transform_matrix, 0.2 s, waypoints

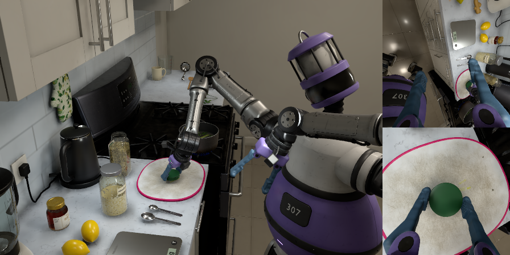R 313 -508 39, 7 -50 -87, -99 -13 0, 66. L 370 -15 280, 38 -32 -87, 67 -55 50, 90. Camera 1011 585 828, -54 -74 -41, -81 59 0
right matrix: 0.118 -0.991 0.066 0.313 -0.858 -0.135 -0.496 -0.508 0.500 0.002 -0.866 0.039; gripper: 0.066
left matrix: 0.640 0.671 0.375 0.370 0.769 -0.552 -0.324 -0.015 -0.010 0.495 -0.869 0.280; gripper: 0.090

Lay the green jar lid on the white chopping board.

right matrix: 0.118 -0.991 0.069 0.313 -0.858 -0.137 -0.495 -0.508 0.500 -0.001 -0.866 0.030; gripper: 0.056
